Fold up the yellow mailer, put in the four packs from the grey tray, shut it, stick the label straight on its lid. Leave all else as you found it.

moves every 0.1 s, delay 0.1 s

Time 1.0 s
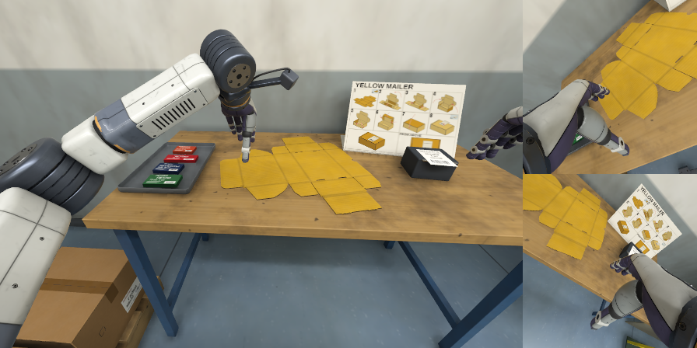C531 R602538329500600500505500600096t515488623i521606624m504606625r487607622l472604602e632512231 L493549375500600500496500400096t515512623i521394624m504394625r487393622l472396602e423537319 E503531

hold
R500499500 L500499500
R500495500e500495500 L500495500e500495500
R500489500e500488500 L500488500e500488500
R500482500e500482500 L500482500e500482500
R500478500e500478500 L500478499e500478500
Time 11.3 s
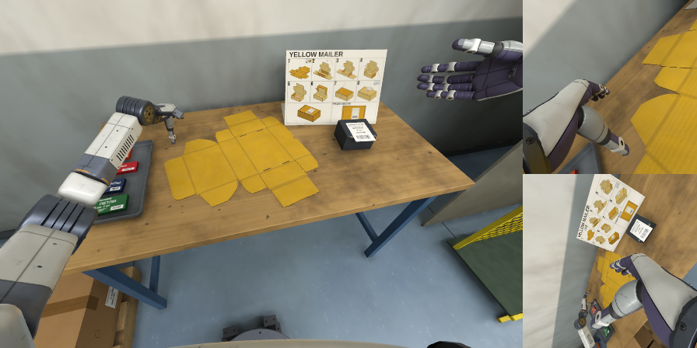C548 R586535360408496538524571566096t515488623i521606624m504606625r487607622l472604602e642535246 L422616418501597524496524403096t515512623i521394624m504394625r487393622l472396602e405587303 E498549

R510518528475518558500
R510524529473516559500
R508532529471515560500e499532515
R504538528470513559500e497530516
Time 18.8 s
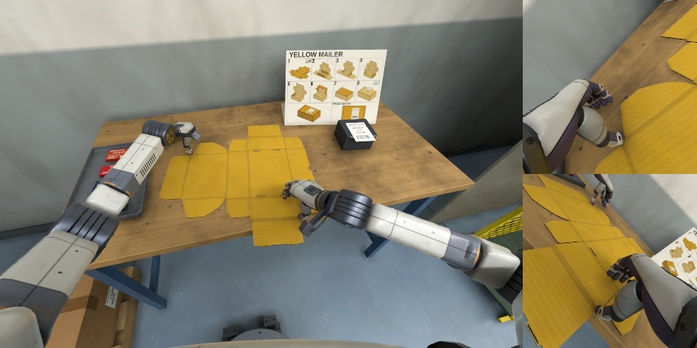C548 R526635343487597520446476580061t515508624i521584626m504584625r488585622l473583611e620593278 L433635419502597524490524403062t515493625i521416626m504416625r488415622l473416611e413594302 E498549

R483501477500492501500 L518502514500502500500t502497500
R485501478500492500500e499500500 L518501511501502500500t502498500
R488501479500493500500e500499500 L518501507501502500500
R490501481500494500500 L517501505501502500500
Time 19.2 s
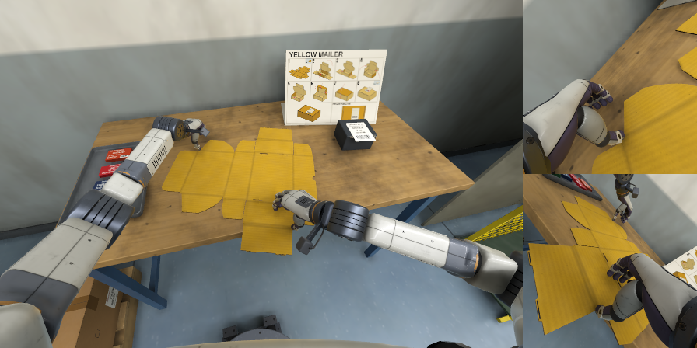C548 R519635334485597518437476574060t515509624i521584626m504584625r488585622l473583611e620595277 L440635424503597524488524404058t516489624i521416626m504416625r488415622l473416611e420591308 E498549

R494501487500496500500 L510501502
R498498496t501500501 L505498500t501501500
R501483506 L499484493t501502500
R504469516500501501500 L496470484
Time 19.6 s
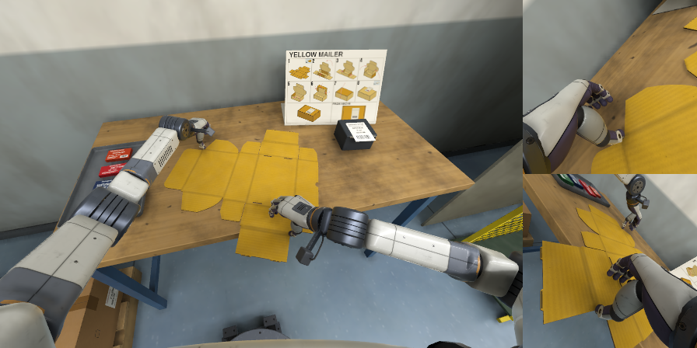C548 R517634330484597517433476571060t516509625i521584626m504584625r488585622l473583611e620594277 L444634424503597524486524404058t516489624i521416626m504416625r488415622l473416611e423590309 E498549

R507473531500504501500t499500500 L491473468t499502500e462511476
R511488544500507500500 L488487454500499499500
R512498552500509500500 L487500446
R513500553500509500500 L488503445499499499500t499500500
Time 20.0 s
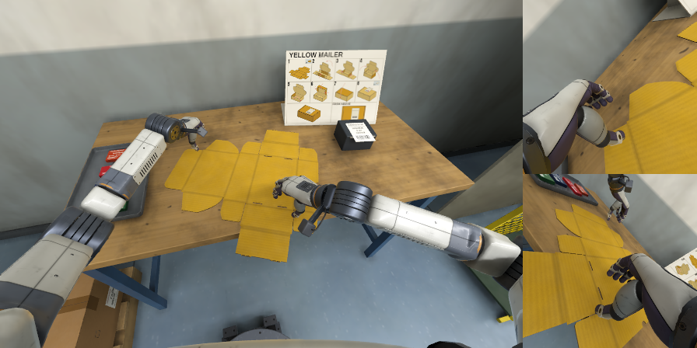C548 R520626343484597518438476575060t515509625i521584626m504584625r488585622l473584611e620590282 L441626411503597525487525404060t516491624i521416626m504416625r488415622l473416611e410595301 E498549

R513500553500510500500 L488504445
R513500553500510500500 L488504445499499500500
R513500553500510500500e486498519 L487505445
R513501553501509500500e485497520 L487506445
